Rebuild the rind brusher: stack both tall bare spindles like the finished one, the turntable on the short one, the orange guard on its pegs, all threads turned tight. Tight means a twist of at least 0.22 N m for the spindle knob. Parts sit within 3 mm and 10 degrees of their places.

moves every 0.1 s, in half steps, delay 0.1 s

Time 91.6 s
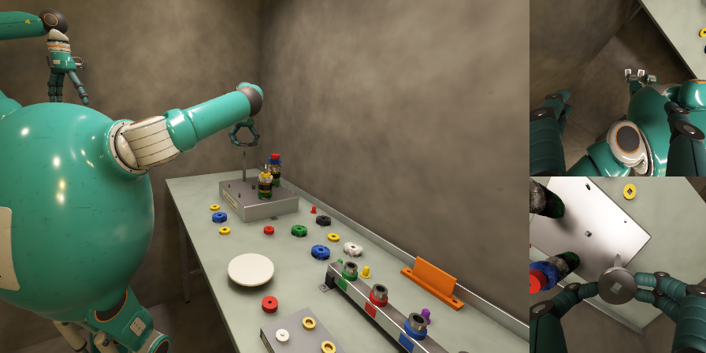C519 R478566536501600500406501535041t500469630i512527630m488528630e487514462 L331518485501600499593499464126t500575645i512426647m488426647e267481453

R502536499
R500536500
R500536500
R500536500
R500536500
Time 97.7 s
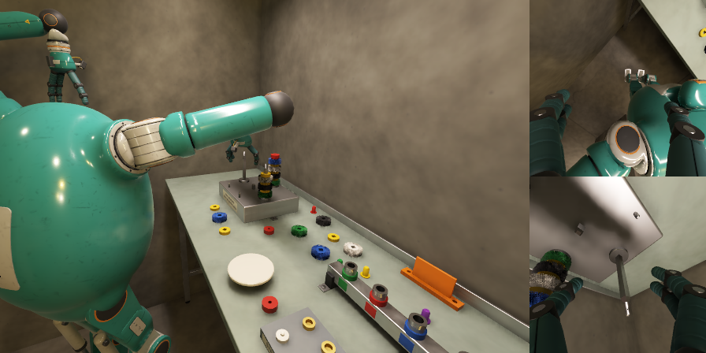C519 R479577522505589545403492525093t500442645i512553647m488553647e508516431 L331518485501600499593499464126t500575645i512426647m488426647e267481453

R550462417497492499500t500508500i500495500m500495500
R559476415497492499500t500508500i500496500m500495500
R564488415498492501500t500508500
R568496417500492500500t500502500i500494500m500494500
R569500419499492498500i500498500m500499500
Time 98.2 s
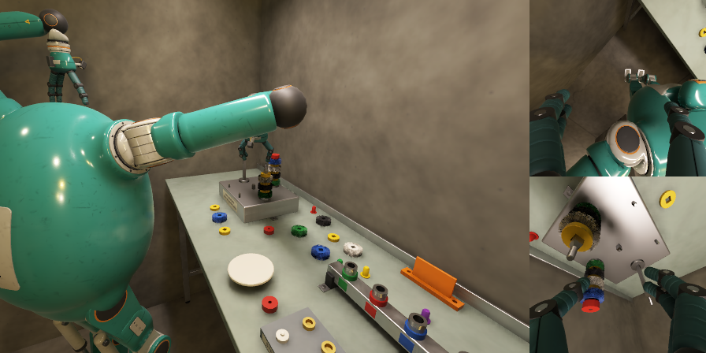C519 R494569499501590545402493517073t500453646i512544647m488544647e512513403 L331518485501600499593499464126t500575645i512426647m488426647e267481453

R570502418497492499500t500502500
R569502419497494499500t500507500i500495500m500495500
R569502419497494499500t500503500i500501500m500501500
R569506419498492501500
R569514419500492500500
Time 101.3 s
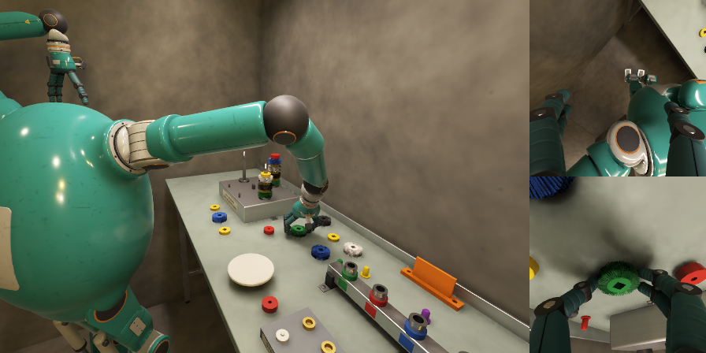C519 R533620452491591540400493493052t500466645i512535646m488535646e510518381 L331518485501600499593499464126t500575645i512426647m488426647e267481454

Rt500522494i500482497m500479495
Rt500520495i500484498m500480496
R500500500t500518495i500485498m500482496
R499488506t500518496i500486498m500483497
R493468512499502498500t500517496i500487498
R487438523500508500500m500484497
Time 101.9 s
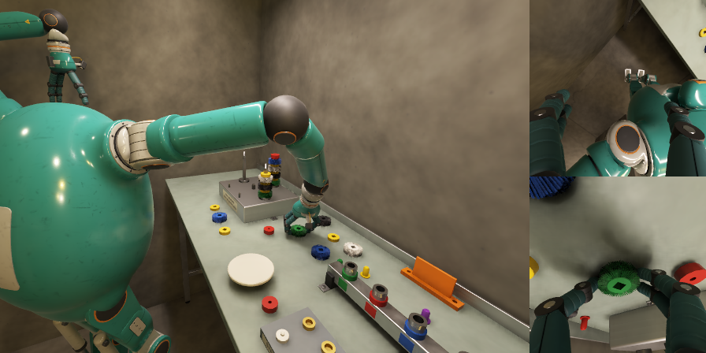C519 R533620453491591540401493493050t500467645i512533646m488534646e510517381 L331518485500600499593499464126t500575645i512426647m488426647e267481454

R479414530500510500500t500517496i500488498
R475404535500510500500m500485497
R475404535500510500500t500516496
R476404537500510500500
R476406537501512502500
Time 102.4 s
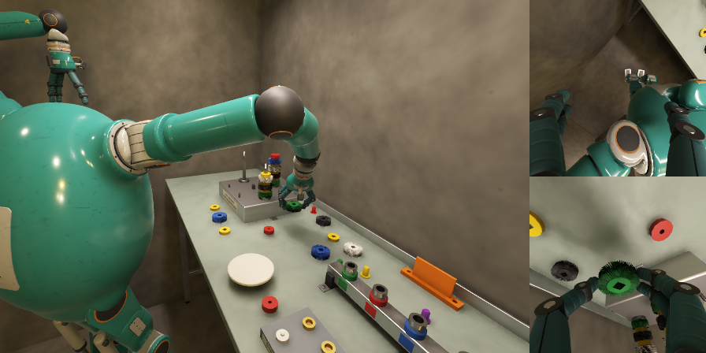C519 R528598461495591540400494501050t500467645i512533646m488534646e506513374 L331518485501600499593499464126t500575645i512426647m488426647e267481453

R475406538501512502500
R471408540500510500500
R469412547500510500500
R466418554501512502500
R460428562501512502500
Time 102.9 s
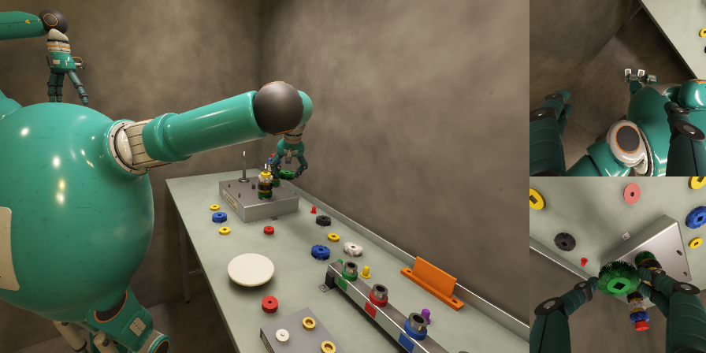C519 R521572472499591541401494512050t500467645i512533646m488534646e506512375 L331518485500600499593499464126t500575645i512426647m488426647e267481453

R454442571500512500500
R447464580500512500500e517494577
R445484587501512502500e515490588
R444496590501512502500e510490592
R443506588500512500500
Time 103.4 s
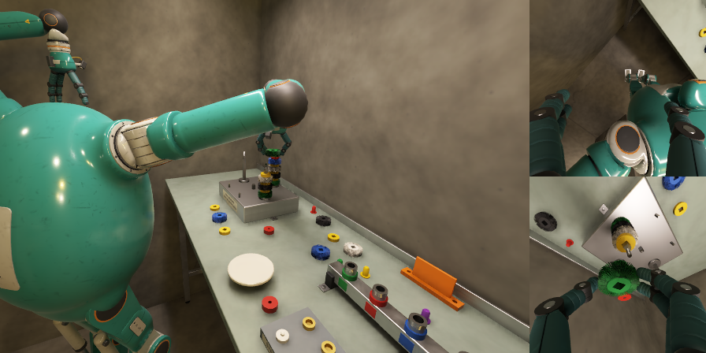C519 R507559492504591541403494523050t500467645i512533646m488534646e510510393 L331518485501600499593499464126t500575645i512426647m488426647e267481453

R443508588500510500500
R443506588500510500500
R443508588500510500500
R443510588503510501500e477496599
R443510585503510501500e469492595
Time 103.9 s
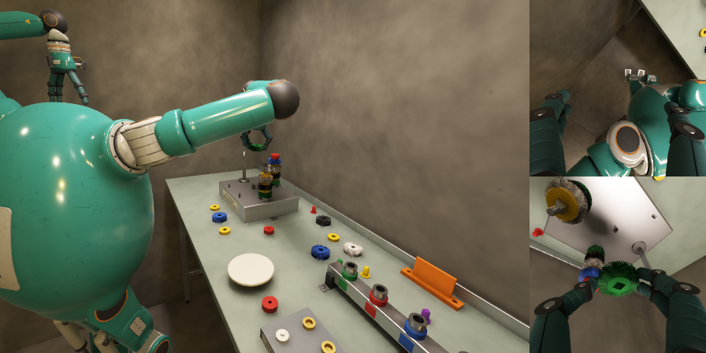C519 R492560516508592539406494533050t500467645i512533646m488534646e509510421 L331518485500600499593499464126t500575645i512426647m488426647e267481453

R446508581500510500500
R458506564500508500500
R474506541502506499500
R489502519
hold
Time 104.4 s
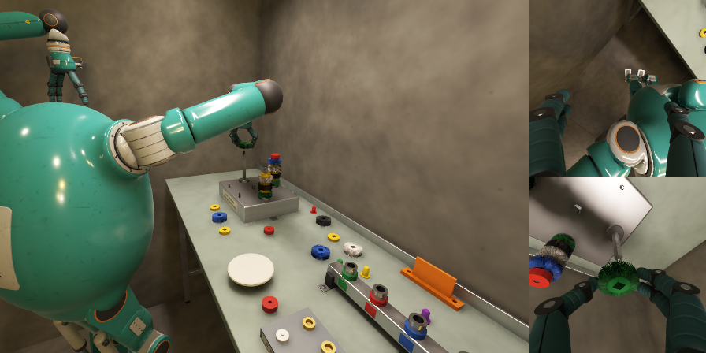C519 R479563534511591539409494541050t500467645i512533646m488534646e501509442 L331518485501600499593499464126t500575645i512426647m488426647e267481453

hold
hold
R499514496
R498526494
R501532497
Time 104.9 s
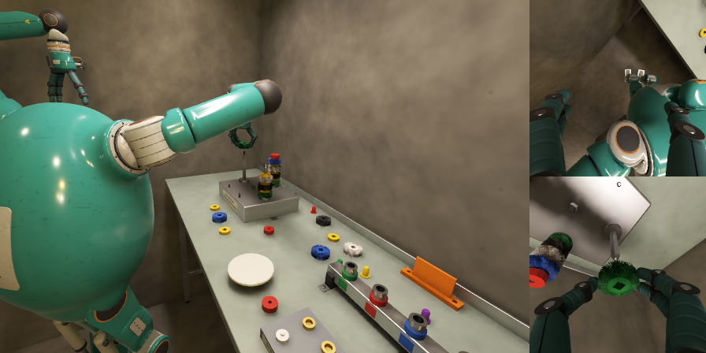C519 R479564535512591540409494541050t500467645i512533646m488534646e501510442 L331518485501600499593499464126t500575645i512426647m488426647e267481453

R500532500
R500536500
R500538500
R500540500
R500546500
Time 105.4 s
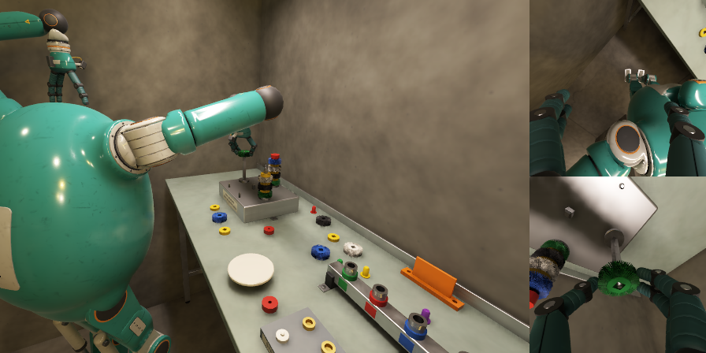C519 R479573534512591540409494541050t500467645i512533646m488534646e502514443 L331518485501600499593499464126t500575645i512426647m488426647e267481453

R499554498e502516506
R500560500
R500562500
R501562497
R501558497
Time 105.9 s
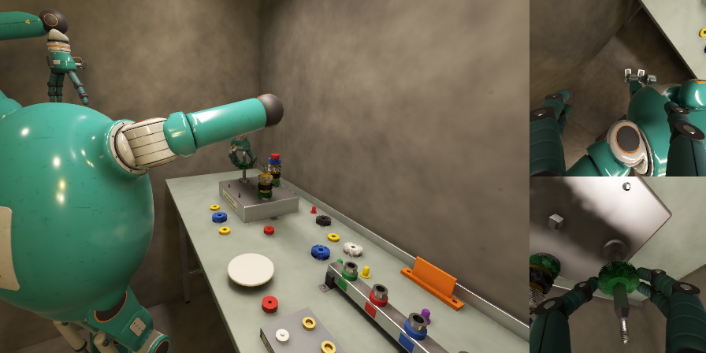C519 R478588535511591540409494541050t500467645i512533646m488534646e502519445 L331518485501600499593499464126t500575645i512426647m488426647e267481454

R502552499
R502540499
R500524500t500512498i500492499m500489498
R499510498t500504500i500497500m500496500
Rt500499500i500501500m500501500
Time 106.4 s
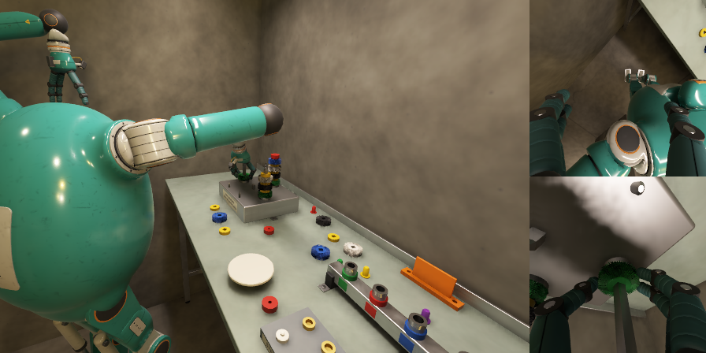C519 R478600535511591540409493541050t500467645i512533646m488534646e502525447 L331518485501600499593499464126t500575645i512426647m488426647e267482454

R502500499t500498500i500502500m500502500
Rt500497500i500503500m500503500
Rt500496500i500504500m500504500
R500498500t500494500i500506500m500506500
hold
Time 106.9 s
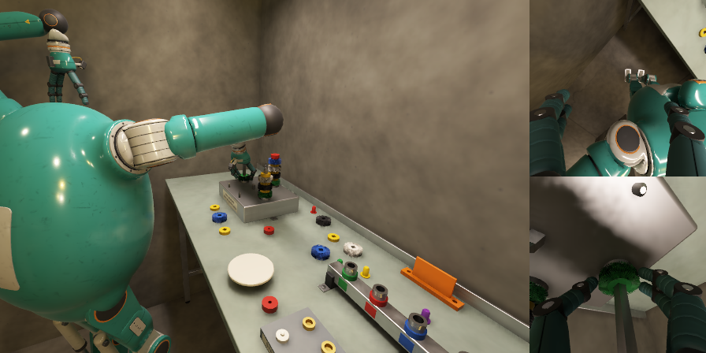C519 R479601534511591540409493541057t500463645i512536646m488538647e503526446 L331518485501600499593499464126t500575645i512426647m488426647e267481454

Ri500503500m500502500
hold
R498498501
hold
hold
hold
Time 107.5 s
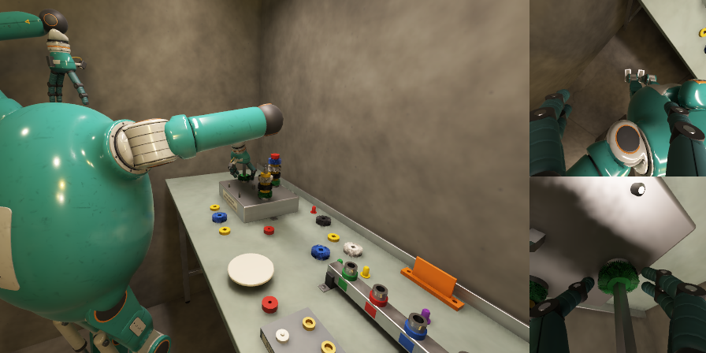C519 R478600535511591540409493541066t500458645i512541646m488542647e503525446 L331518485501600499593499464126t500575645i512426647m488426647e267481454

R500482500500494500500t500505500i500495500m500495500
R501466497500486500500
R500454481501474502500t500505500i500495500m500495500e512472468
R498456461499466503500t500501500i500500501m500499500
R493464442499462503500t500505500i500496500m500496500
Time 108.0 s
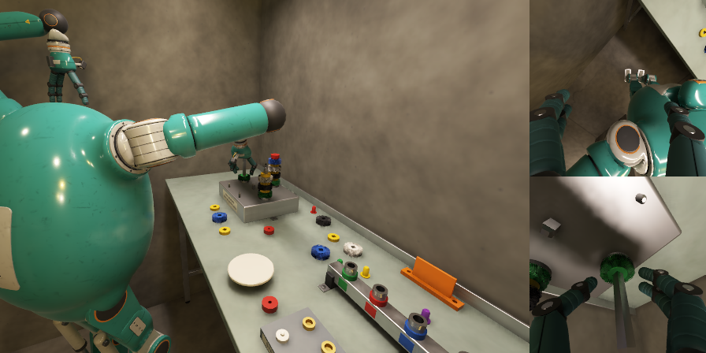C519 R478592532505591541404493528057t500463645i512536646m488537647e504522443 L331518485501600499593499464126t500575645i512426647m488426647e267481453

R492480429498462501500t500502500i500498500m500497500
R492490419500462500500t500505499i500496499m500496499
R489496414501462502500t500499500i500499500m500499500
R488502410499462503500t500499500
R488506405498462501500
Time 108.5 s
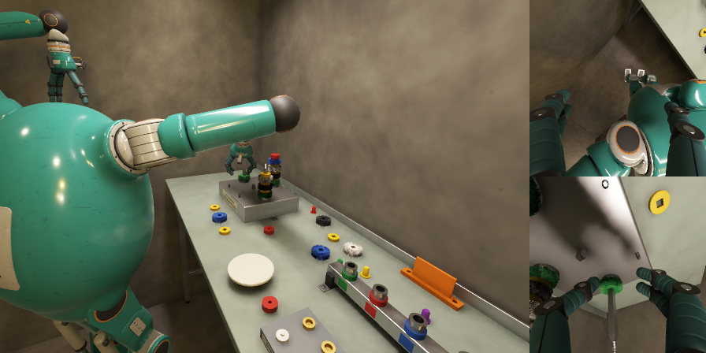C519 R475588510489591540401492492050t500466645i512534646m488534646e511519423 L331518485501600499593499464126t500575645i512426647m488426647e267481453

R488508405498462501500
R488508405498462501500
R487508403499462503500
R487508403499460503500
R489510407498460501500
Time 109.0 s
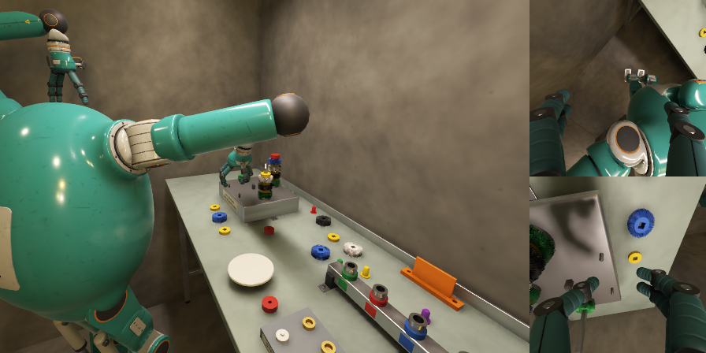C519 R472590484474591533410490457052t500465645i512534647m488534647e513517399 L331518485501600499593499464126t500575645i512426647m488426647e267481453

R488514410498462501500
R489518414497462502500
R489524421497460502500
R491532432498460501500
R494542439497460499500
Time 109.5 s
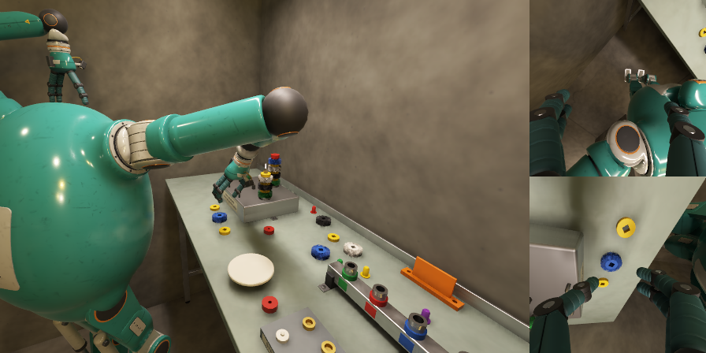C519 R468595460463591521432488428052t500465645i512534647m488534647e509514382 L331518485501600499593499464126t500575645i512426647m488426647e267481453

R495556456497462499500
R496566472498464501500
R498558487500472500500
R499542496500480500500
R500522500
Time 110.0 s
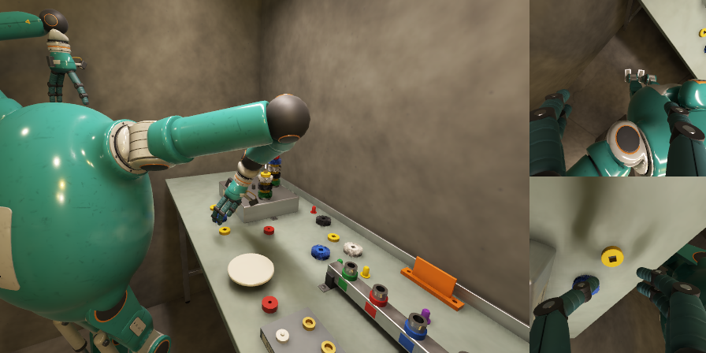C519 R467610451458590507457487410052t500465645i512534647m488534647e511517385 L331518485501600499593499464126t500575645i512426647m488426647e267481453

R500508500
hold
hold
R502506503499504498500
R503514505499506498500
R502526503500506500500
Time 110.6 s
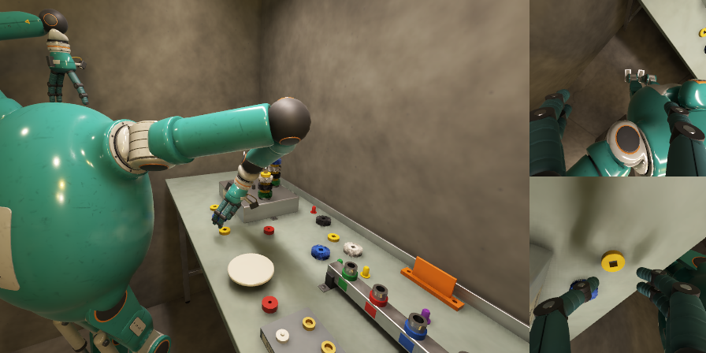C519 R467612451458591506458487410052t500465645i512534647m488534647e512519387 L331518485501600499593499464126t500575645i512426647m488426647e267481453

R501536502500504500500e505508518
R501536502500502500500e506508520
R501526502e504508514
R499516498
R501510497t500503501i500496500m500496500
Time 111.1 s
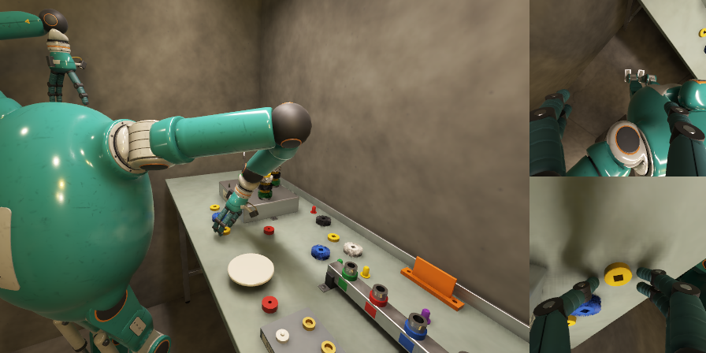C519 R468620452458591508456487411051t500466645i512534647m488534647e513521391 L331518485501600499593499464126t500575645i512426647m488426647e267481453

R501508497498498501500t500511501i500488500m500488500
R501508497497496502500i500488500m500488500
R498508497496494501500t500506499i500496499m500496499
R497508495496494501500t500514496i500490497m500490497
Rt500522492i500485495m500486495
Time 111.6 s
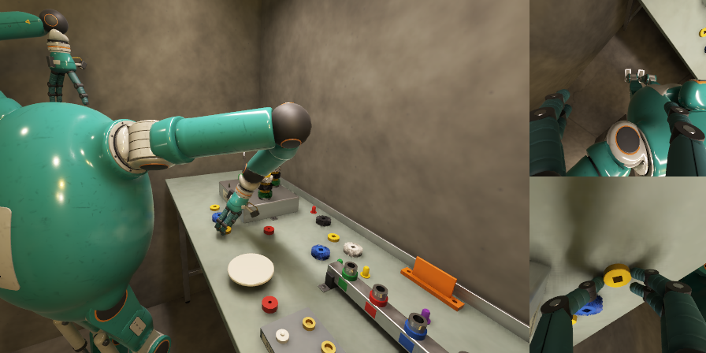C519 R468620453459591508458489410035t500473645i512525647m488524647e513522392 L331518485501600499593499464126t500575645i512426647m488426647e267481453

R497504495t500522492i500482494m500485495
Ri500481494
Rt500520493i500480494m500488496
Rt500519494
Rt500518494
R499500498i500481494
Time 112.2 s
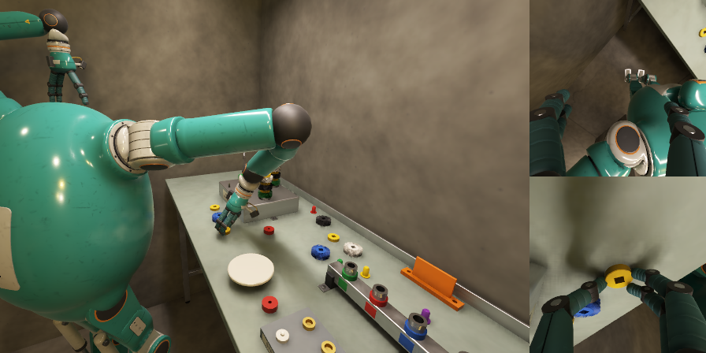C519 R468620452458591507459488410029t500477644i512526646m488520645e513522392 L331518485501600499593499464126t500575645i512426647m488426647e267481453

R499486498t500517494m500489496
R499466503t500517495i500482495
R503442522500506500500t500511497i500486497m500494498
R506426542500512500500t500510498i500487497
R508422559500516500500
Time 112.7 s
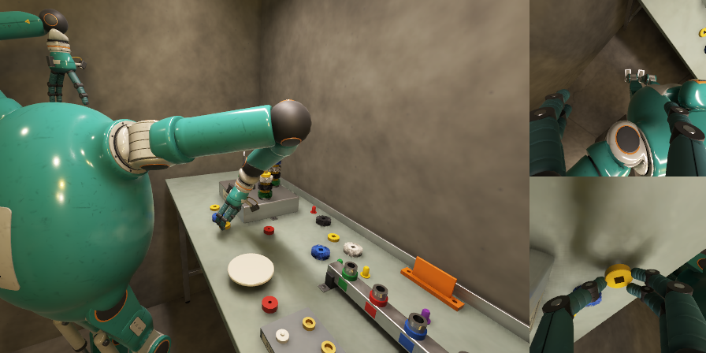C519 R468613454459591507457487410029t500476644i512526646m488520645e513520390 L331518485501600499593499464126t500575645i512426647m488426647e267481453

R510426570498518501500t500510497m500495499
R511430574499518503500i500488497
R510434577501520502500t500509497i500489497m500496499
R511438579500522500500
R512440581500522500500t500508498m500497499e501490549
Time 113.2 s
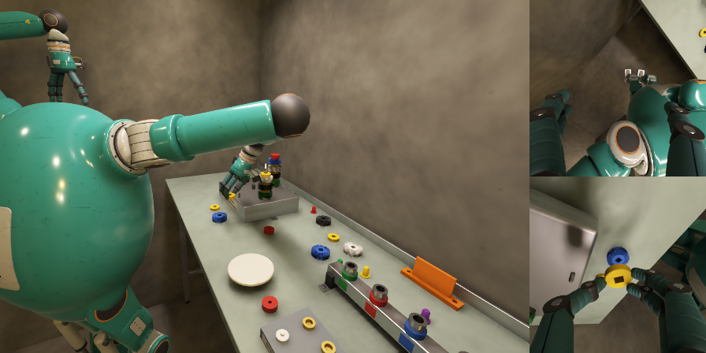C519 R471593473460591514443487419029t500476645i512526646m488519645e513517396 L331518485501600499593499464126t500575645i512426647m488426647e267481453

R512440581500520500500i500490498e498484552
R511440582500520500500
R511438582502522499500t500508498
R511444582500522500500
R513446585500522500500t500507498
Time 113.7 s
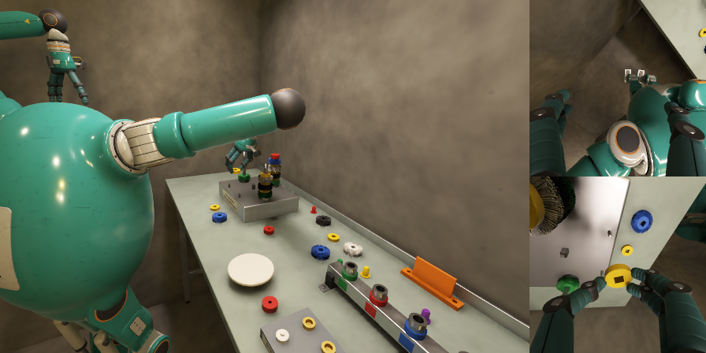C519 R474576495464591521428487432030t500476645i512526647m488519645e512514410 L331518485501600499593499464126t500575645i512426647m488426647e267481453

R513450585502522499500m500498499
R512456588502522499500e481486565
R513460592501524502500e476486573
R514476594500524500500m500497499e473494575
R514492591502522499500e472502574
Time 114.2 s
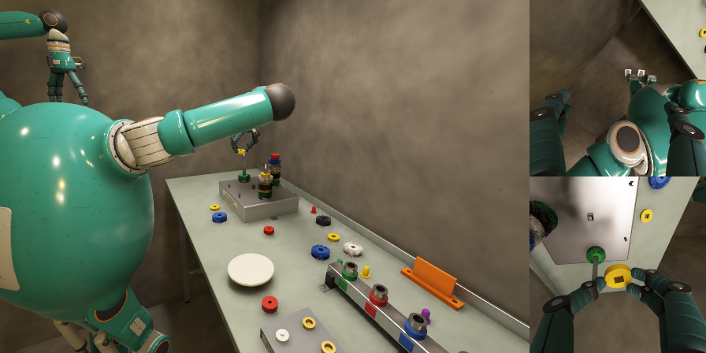C519 R477563520469591528415487449030t500475645i512526647m488519645e507511429 L331518485500600500593499464126t500575645i512426647m488426647e267481453

R511498572502516499500t500509497i500489497m500496498
R505506544500510500500t500510497i500488497m500495498
R503506519t500509497i500489497m500496498
R502502506502502499500t500507498i500491497m500497499
hold
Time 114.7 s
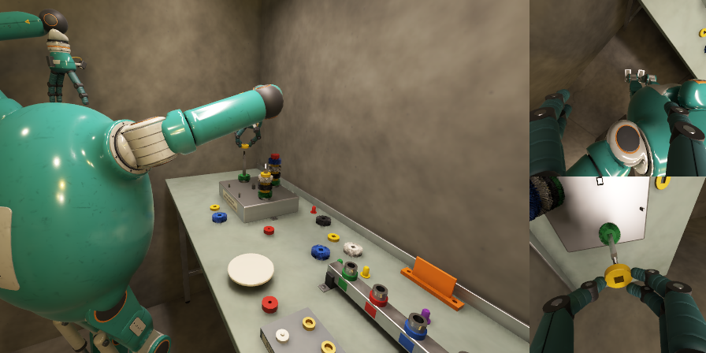C519 R479563536473591532409487460030t500476645i512525647m488519645e502513443 L331518485501600499593499464126t500575645i512426647m488426647e267482454

hold
Rt500508498i500490498
Rm500496499
R502500499t500510498i500489498m500495499
R502502499
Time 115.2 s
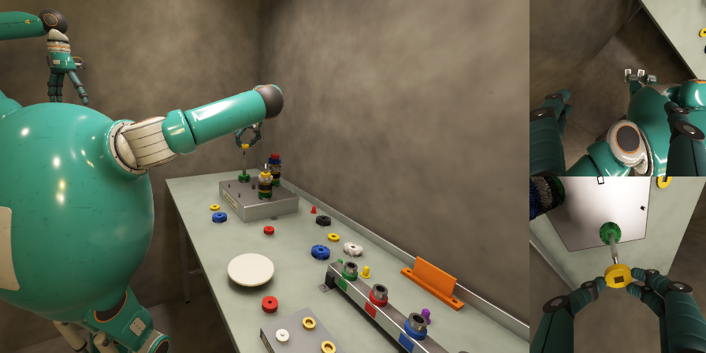C519 R479563536473591532409487461030t500475645i512526646m488519645e502512443 L331518485501600499593499464126t500575645i512426647m488426647e267482454

hold
Rt500508497m500496498
Rt500507498i500490498m500496499
Rm500497499
R498500501500502500500t500506498i500491498
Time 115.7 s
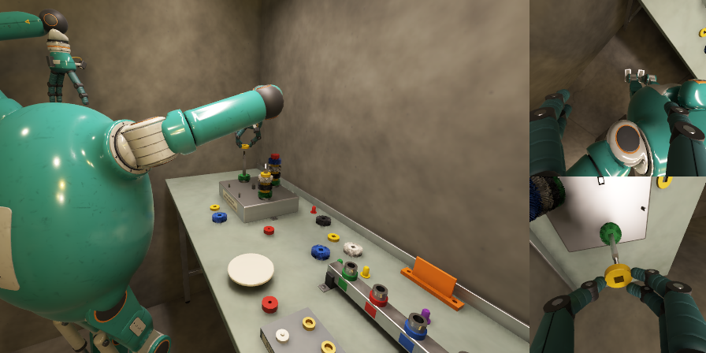C519 R480563536473591532409487460030t500475645i512525647m488519645e502513442 L331518485501600499593499464126t500575645i512426647m488426647e267482454

R497502499500506500500
R496510501500506500500m500498499
R498522501
R500532500
R500536500
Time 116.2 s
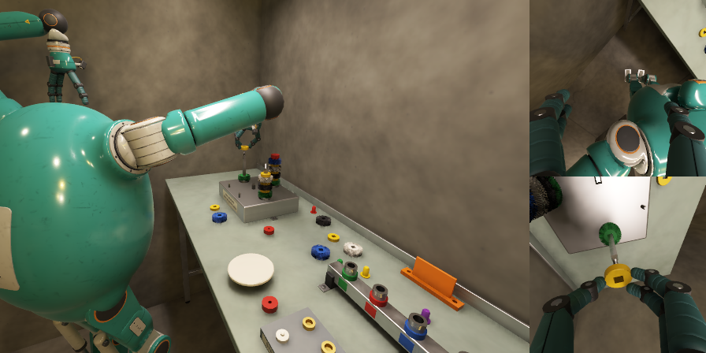C519 R479565536474591533408487463030t500475645i512525647m488519645e502513442 L331518485501600499593499464126t500575645i512426647m488426647e267482454

R500536500
R500536500
R500540500t500508498m500497499e501510502
R500546500e501512502
R500554500e502518503
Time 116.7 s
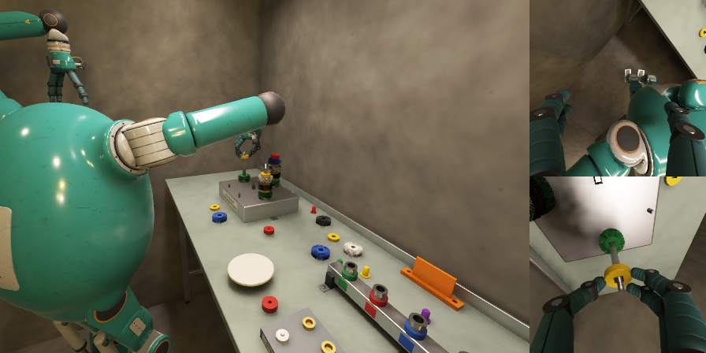C519 R479576536474591533408487463030t500475645i512525647m488519645e503517442 L331518485501600499593499464126t500575645i512426647m488426647e267481453

R500562500
R500560500
R500554500
R500544500
R500532500
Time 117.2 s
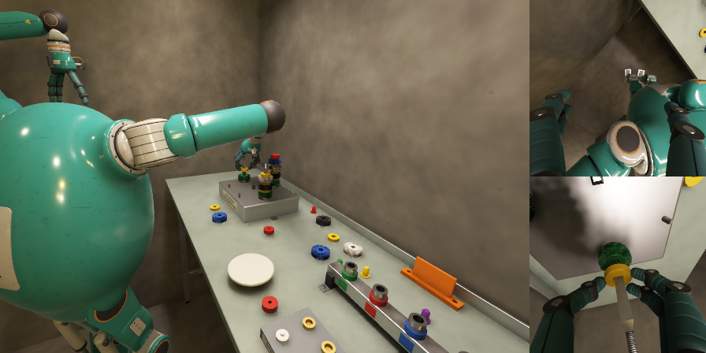C519 R479591536474591533408487463030t500475645i512525647m488519645e504524444 L331518485501600499593499464126t500575645i512426647m488426647e267481453

R501518502t500504499i500495499m500498499
Rt500499500i500499500m500499500
R500502500t500498500i500501500m500502500
Rt500497500i500503500m500503500
Rt500496500i500504500m500505500
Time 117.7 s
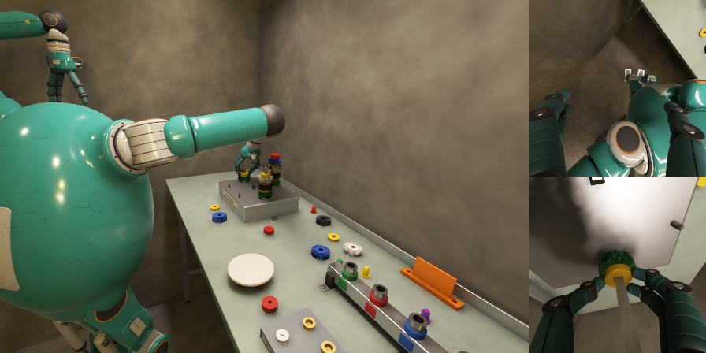C519 R479595536474591533408487463032t500474645i512526647m488519645e504526444 L331518485501600499593499464126t500575645i512426647m488426647e267481453

Rt500494500i500507500m500509501
Rm500509501
Ri500503499
Rm500504501
R501490497500502500500t500492500i500506499m500509500
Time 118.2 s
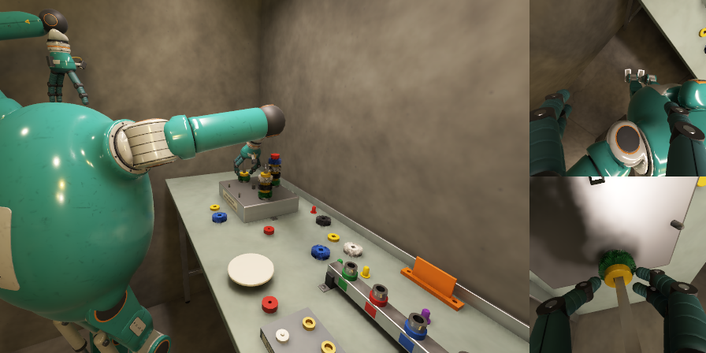C519 R479595536474591533408487463046t500468645i512533647m488529646e504526444 L331518485501600499593499464126t500575645i512426647m488426647e267481453

R502476492500506500500t500488500i500510500m500513500
R505450485500510500500m500511500e505466478
R506424477500514500500t500494500e507450467
R509408470502516499500e507446457
R516410463499518498500
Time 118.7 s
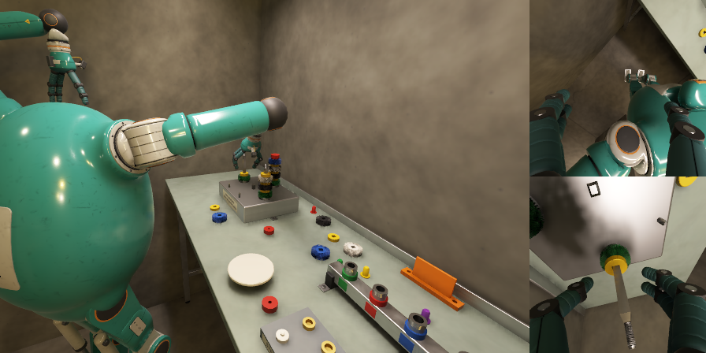C519 R480584533477590536405487470068t500456645i512542647m488542646e505519439 L331518485501600500593499464126t500575645i512426647m488426647e267481453

R527408458499522498500m500501500
R539424450499526498500
R554442443502526499500
R566466437500526500500
R577492435499526498500
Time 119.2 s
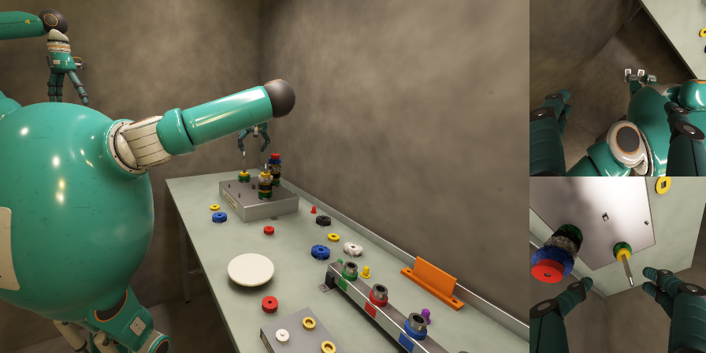C519 R490563521487591540401489491069t500456645i512542647m488543646e508509423 L331518485501600499593499464126t500575645i512426647m488426647e267481453

R580514440499522498500e509500434
R580530443499520498500
R579538446500520500500
R579542446499518498500
R579544446499518498500
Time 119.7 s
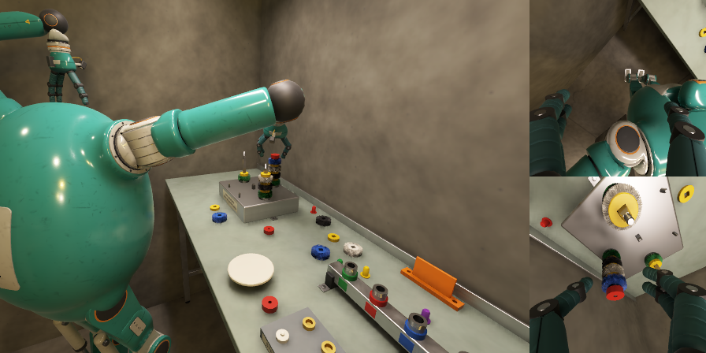C519 R511567505496591542401490513069t500456645i512542647m488543646e511510405 L331518485501600499593499464126t500575645i512426647m488426647e267481453

R577544447499518498500
R577544449499518498500
R577544449501518497500
R577544447501518497500
R576546448499520498500
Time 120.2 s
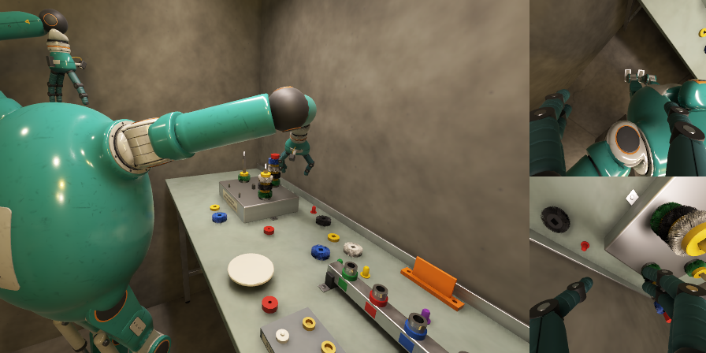C519 R533579490505591541405491529069t500456645i512542647m488543646e512514395 L331518485501600499593499464126t500575645i512426647m488426647e267481453

R574550449499520498500
R570558454499520498500
R567566456499520498500
R554574462499520498500e507510510
R539582472501520497500e506514520 Le500500500
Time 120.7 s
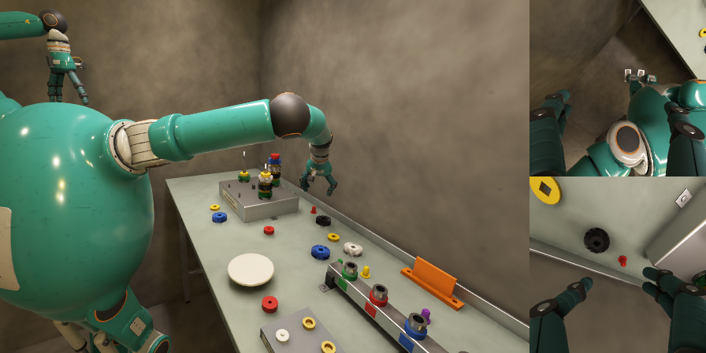C519 R554594477513591539412493547069t500456645i512542647m488543646e512517392 L331518485501600499593499464126t500575645i512426647m488426647e267481453

R523576485501518497500
R508564495498512501500
R504530502500506500500
R498514501
hold
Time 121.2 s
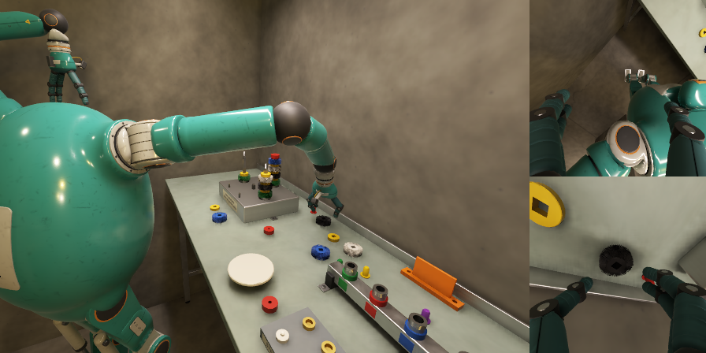C519 R560612473518591536419493558069t500456645i512542647m488543646e514521397 L331518485501600499593499464126t500575645i512426647m488426647e267481453

R499500498
hold
R499502498500502500500
R499508498502506499500
R499518498502506499500
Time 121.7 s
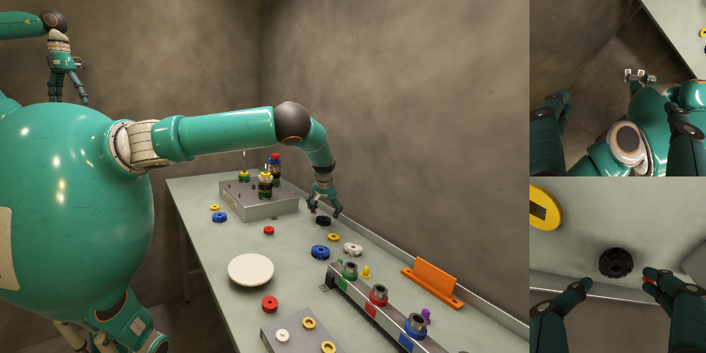C519 R559612473519591536420493559069t500456645i512542647m488543646e514521397 L331518485501600499593499464126t500575645i512426647m488426647e267481453

R498532497500506500500
R498536497
R500530500500502500500
R500520500
R500510500
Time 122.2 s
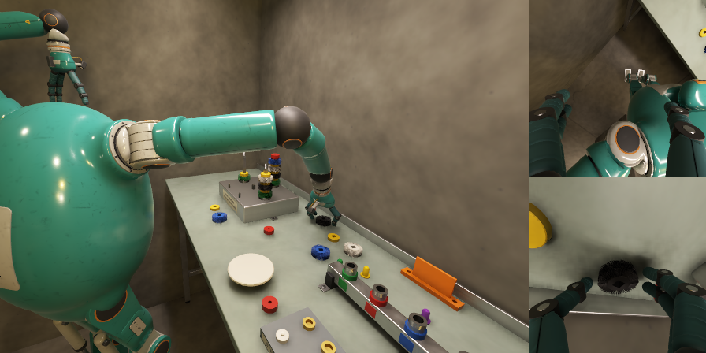C519 R559620472521591536422493562069t500456645i512542647m488543646e514524399 L331518485501600499593499464126t500575645i512426647m488426647e267481453

R498502501500498500500t500508500i500492500m500491500
R498502501500496500500t500503500i500498500m500498500
R500502500500494500500t500511499i500492500m500492500
R502502499500494500500t500521496i500484498m500485498
Rt500527493i500478496m500479496
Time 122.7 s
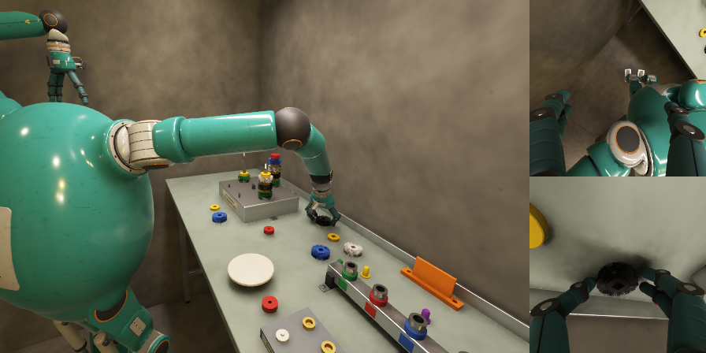C519 R559621473520591537420493560058t500463645i512538647m488537646e515524399 L331518485501600499593499464126t500575645i512426647m488426647e267481453

R502502499500498500500t500523494i500480496m500480496
R502502499t500523493i500481496m500478495
Rt500521495i500482497m500480496
Rt500520495i500484497m500481496
R497494502t500518496i500485498m500482497
R489480509499498498500i500486498m500483497
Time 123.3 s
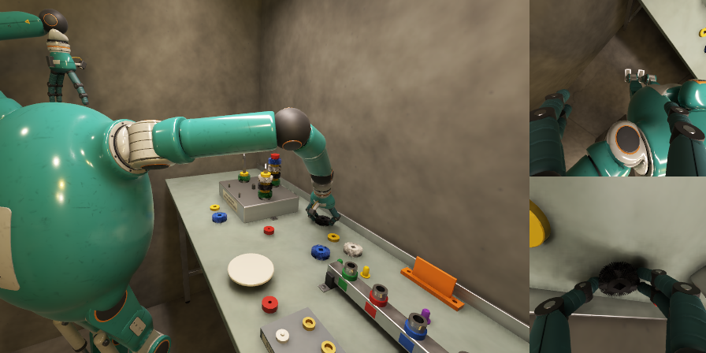C519 R559621473519591537419493559050t500467645i512534646m488535646e515525399 L331518485501600499593499464126t500575645i512426647m488426647e267481453

R475456521500496500500t500517496i500487498m500484497
R460432531500494500500m500485497
R452416536500492500500t500517496i500488498
R451414539500492500500t500516496
R451414539500492500500i500489498m500486497
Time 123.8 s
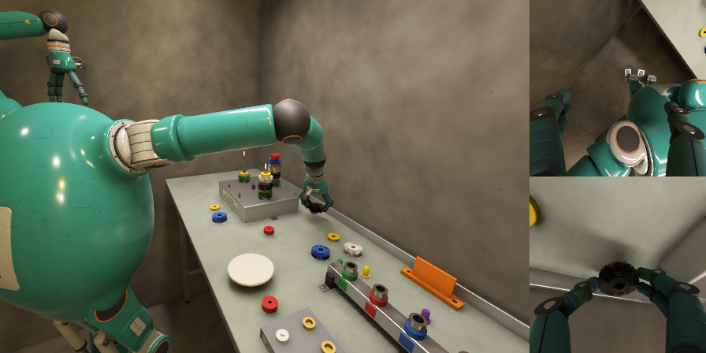C519 R551607479518591538417494555050t500467645i512533646m488534646e513519396 L331518485501600499593499464126t500575645i512426647m488426647e267481453

R450414540500492500500e492474498
R446418542499492503500
R443422547499492503500
R439428550500492500500
R434434553500492500500
